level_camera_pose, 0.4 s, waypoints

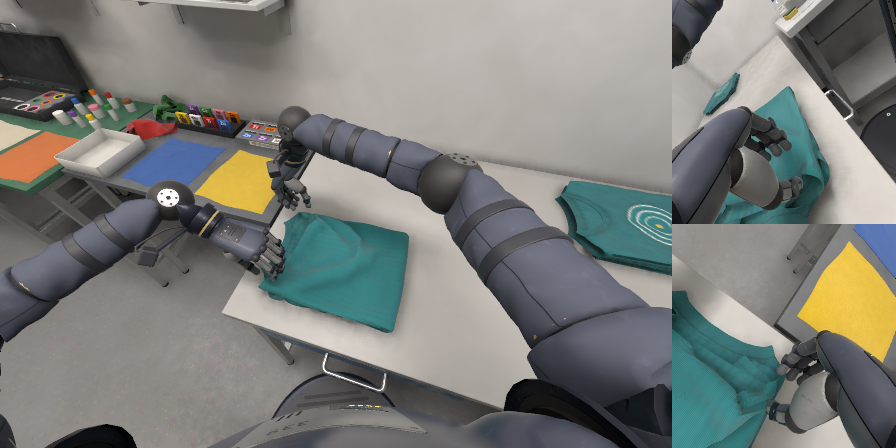R -97 488 448, 40 91 -12, -87 42 27, 33, tips 15 23 124, 21 71 125, 4 71 125, -13 71 122, -28 73 110. L -154 482 246, 25 97 -8, -92 26 28, 34, tips 15 -23 124, 21 -71 125, 4 -71 125, -12 -71 122, -27 -73 109. Base. Head -5 52. Camera 1384, 0 79 62, 100 0 0
R476622362540591488413542527033t500500500i500500500m500500500r500500500l500500500 L461621311525597492408526528034t500500500i500500500m500500500r500500500l500500500 B500500500 E500500

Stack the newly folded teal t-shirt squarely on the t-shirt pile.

R477616362528596491409530528044t500493500i500507500m500507500r500507500l500507499 L461615312517598496404518521045t500506500i500493500m500494500r500494500l500494500
